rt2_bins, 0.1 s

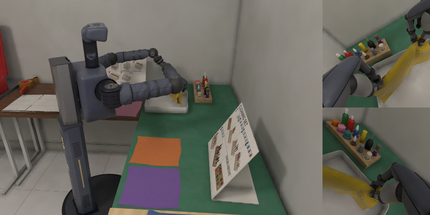R 640 37 134, 6 15 -99, 98 -20 3, 0, tips 14 38 126, 24 51 126, 7 54 127, -10 43 56, -22 42 51. L 652 215 161, -3 -14 -99, -89 46 -4, 0, tips 13 -41 124, 22 -45 124, 6 -53 125, -10 -43 56, -22 -42 51. Base. Camera -289 -1351 842, 44 78 -45, 87 -49 -1

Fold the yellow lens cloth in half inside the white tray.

0 126 124 131 127 128 119 255 128 124 130 129 130 129 128 130 130 128 128 128 128 128 127 134 124 127 128 129 126 255 128 128 128 128 128 128 128 128 128 128 128 128 128 128 128 128 128 128
